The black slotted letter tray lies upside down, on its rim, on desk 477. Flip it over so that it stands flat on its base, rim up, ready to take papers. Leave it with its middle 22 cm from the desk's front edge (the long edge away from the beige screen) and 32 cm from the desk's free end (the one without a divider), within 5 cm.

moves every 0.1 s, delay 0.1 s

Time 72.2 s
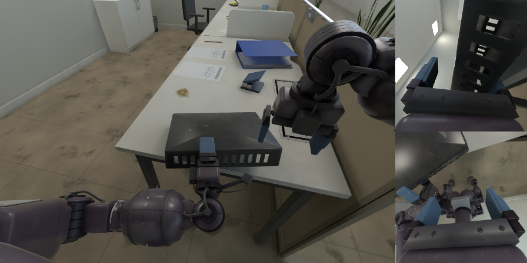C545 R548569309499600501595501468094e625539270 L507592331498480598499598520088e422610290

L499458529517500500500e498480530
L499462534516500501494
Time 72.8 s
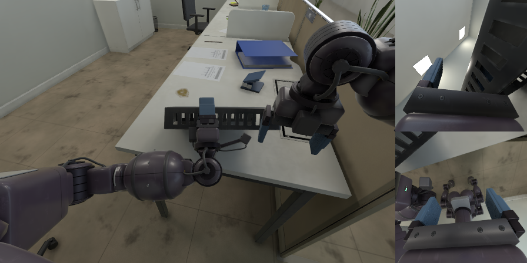C545 R548569309499600501595501468094e625539270 L506569351498448586498586551070e421598306

L499494509
L500497503501500500494
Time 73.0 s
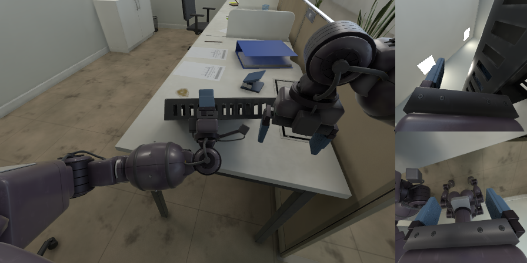C545 R548569309499600500595501468094e625539270 L506567354498445584499584555065e421597307

L500500500
L500500500500500500494
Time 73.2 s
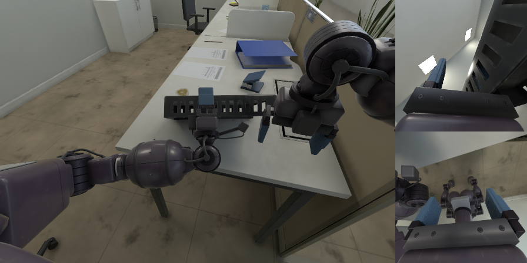C545 R548569309499600501595501468094e625539270 L506567354498445583499584555059e421597307

hold
L500500500500500500494
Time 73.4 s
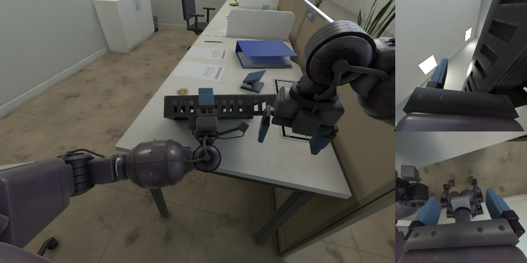C545 R548569309499600501595501468094e625539270 L506567354498445583499584555053e421597307

Le499497503
L500500500500500500494
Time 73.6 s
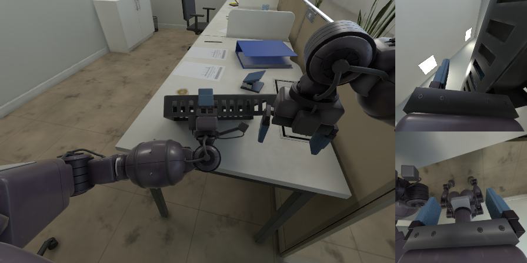C545 R548569309499600501595501468094e625539270 L506567354498445583499584555047e421597307

hold
L500500500500500500494
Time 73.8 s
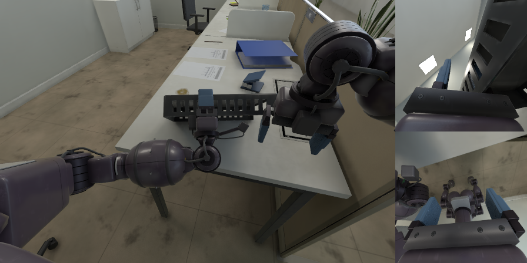C545 R548569309499600501595501468094e625539270 L506567354498445583499583555041e421596307

hold
L500499500500500500494
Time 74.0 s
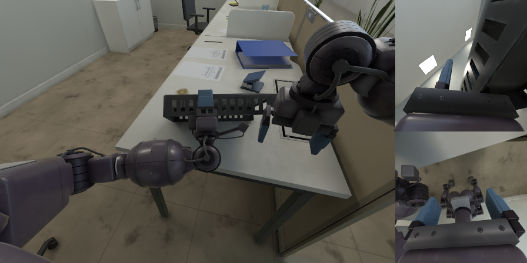C545 R548569309499600501595501468094e625539270 L506567354498445583499583555035e421596307

hold
L500499500500500500494
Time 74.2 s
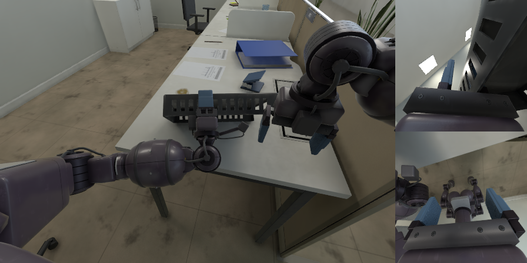C545 R548569309499600501595501468094e625539270 L506567354498445583499583555029e421596307

hold
L501500500500500500494
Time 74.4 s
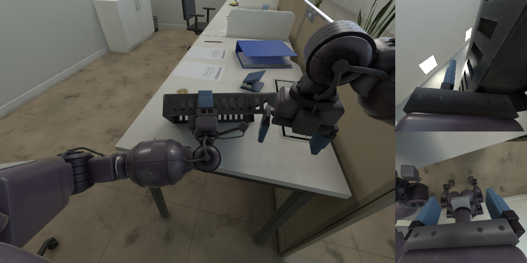C545 R548569309499600501595501468094e625539270 L506567354497445583499583555023e421596308

hold
L500500500499500500494
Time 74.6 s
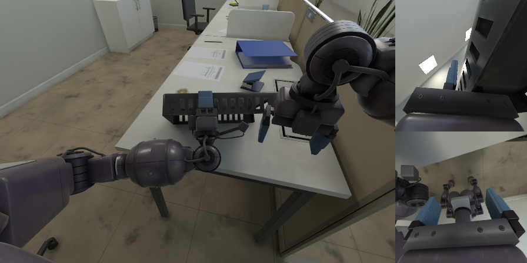C545 R548569309499600501595501468094e625539270 L506567354497445583499583555017e421596308

hold
L500500500500500500497
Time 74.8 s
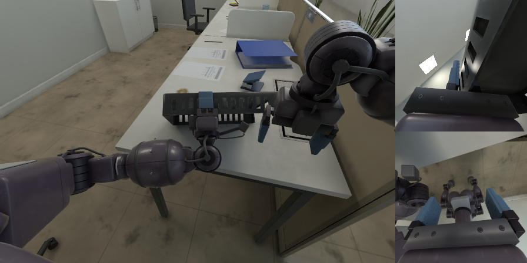C545 R548569309499600501595501468094e625539270 L506567354497445584499584555011e421596307

hold
L500498501501501501497
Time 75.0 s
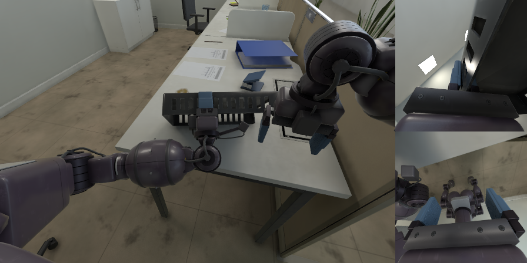C545 R548569309499600501595501468094e625539270 L506567354497445583499583555007e421596307

L500493502504502503500
L500486503508503505500
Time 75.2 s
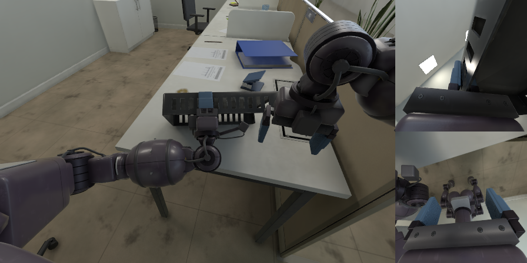C545 R548569309499600501595501468094e625539270 L506567355498444583499583556006e421596308

L501479504511504509500
L500475505513505512500
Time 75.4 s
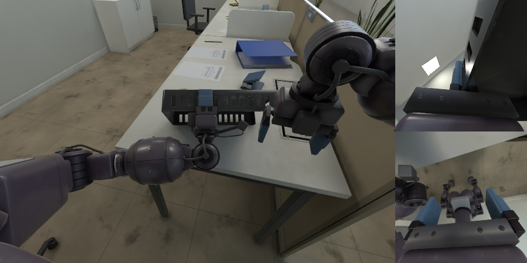C545 R548569309499600500595501468094e625539270 L506563355502439579497579561003e418592310

L500473505515505514500
L501477504514504515500e481471515
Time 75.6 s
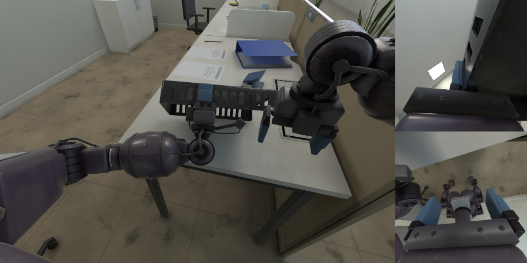C545 R548568309499600501595501468094e625539270 L506559356509434574494574567003e416589312

L502480504512504515500e482470514
L501484503511504516500e481471511
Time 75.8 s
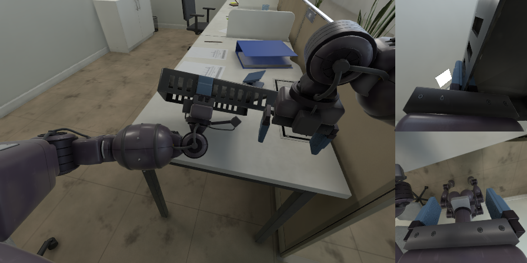C545 R548569309499600501595501468094e625539270 L507554357519429567488566574003e412583315

L501485503511504517500e481472509
L501488503510503517500e482472508
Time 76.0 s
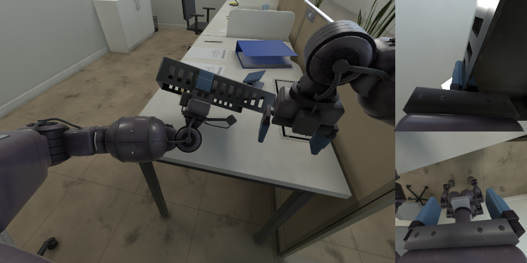C545 R548569309499600501595501468094e625539270 L507551358533427560482558580003e406575318

L502490503509503517500e483472507
L502492503508503518500e483471505
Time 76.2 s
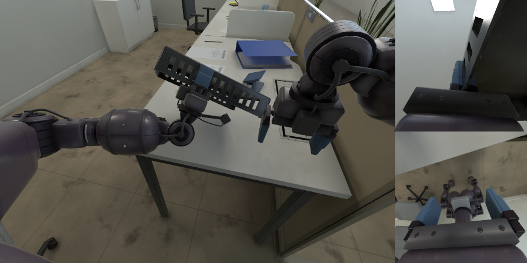C545 R548569309499600500595501468094e625539270 L507549358543429555477550583003e402569319

L502493502508503518500e483471503
L501495502507503518500e484472502
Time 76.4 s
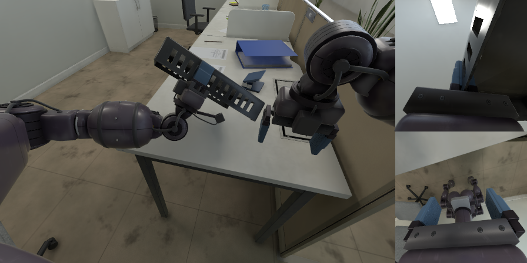C545 R548568309499600501595501468094e625538270 L508547359551431552474545585003e400565320

L501498502506503518500e485473502
L501500503506503519500
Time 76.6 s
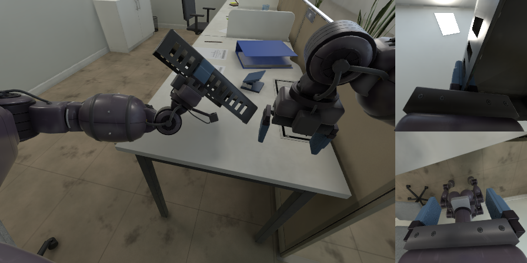C545 R548569309499600501595501468094e625539270 L508547359561437548470538588003e397560321

L502500503506503519500
L502500502506503519500
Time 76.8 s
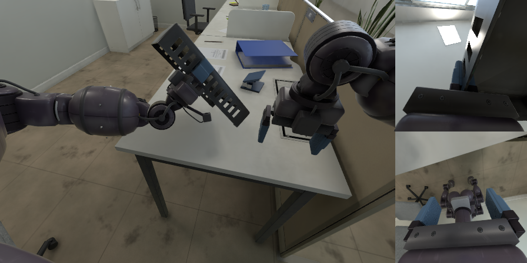C545 R548568309499600500595501468094e625538270 L508547360573447544467529590003e392551320

L501503502505503519500
L501505503504503519500
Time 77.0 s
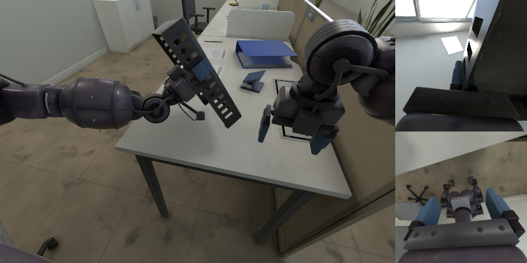C545 R548568309499600501595501468094e625538270 L509547360579454541466524591003e391549320

L501506503504503519500
L500506503504503519500
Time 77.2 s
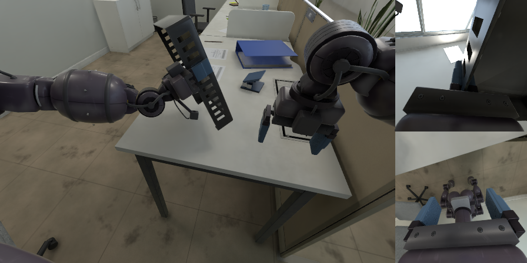C545 R548568309499600500595501468094e625539270 L509549361587468538465516592003e388542320

L500507503504503519500e496477499
L500509503504503520500
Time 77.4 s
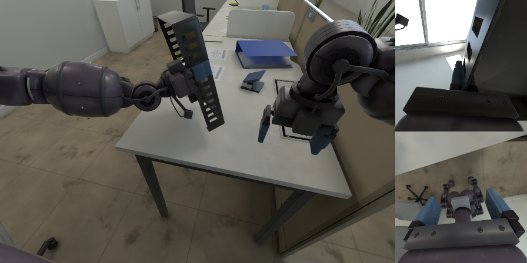C545 R548568309499600501595501468094e625539270 L509550362590476536466511593003e387540320

L500510503504503520500
L499512503504503519500
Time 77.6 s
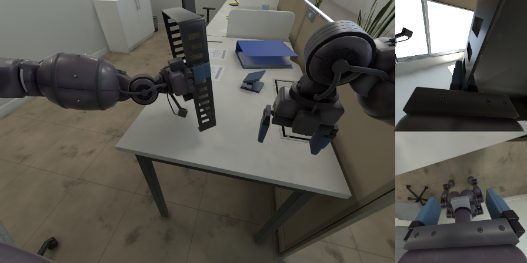C545 R548569309499600501595501468094e625539270 L509552363593489534466505594003e387535320

L499512504503504519500
L499512504503504519500
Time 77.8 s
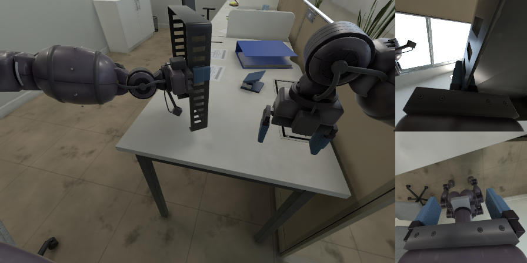C545 R548569309499600500595501468094e625539270 L509556364595505531469498595003e387531320

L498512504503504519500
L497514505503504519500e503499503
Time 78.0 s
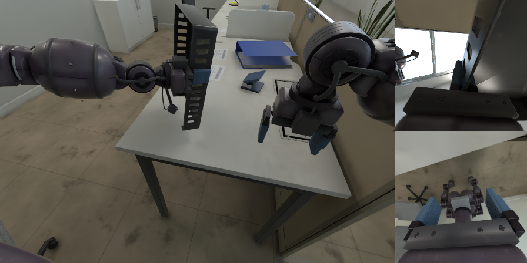C545 R548569309499600501595501468094e625539270 L509559364594518528473493596003e387529321

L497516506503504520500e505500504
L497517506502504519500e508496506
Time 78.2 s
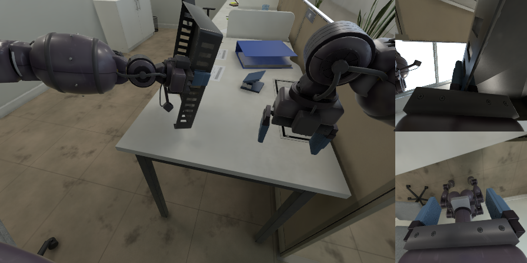C545 R548569309499600500595501468094e625539270 L509562365592531526477489597003e388530321

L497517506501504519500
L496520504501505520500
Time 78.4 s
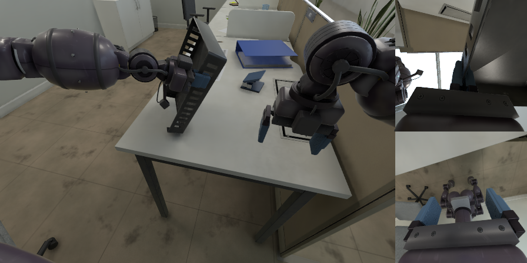C545 R548569309499600501595501468094e625539271 L508565366587543523481485597000e390528323

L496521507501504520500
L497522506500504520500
